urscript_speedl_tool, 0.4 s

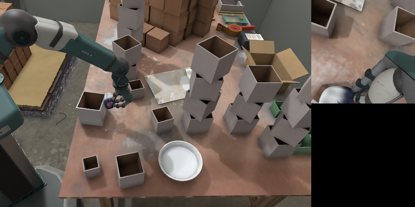R -123 811 719, -60 80 7, 80 60 -9, 0, tips 11 35 124, 23 45 124, 5 49 126. Base. Camera 1709, 6 74 67, 100 -8 0

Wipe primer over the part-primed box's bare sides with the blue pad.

speedl(in_tool([0.010, -0.020, 0.018, 0.00, 0.00, 0.00]), a=5)
rq_move(255)
set_thumb([0.000, 0.000, 0.000])
set_index([0.000, 0.000, 0.000])
set_middle([0.000, 0.000, 0.000])
set_base([0.000, 0.000, 0.000])
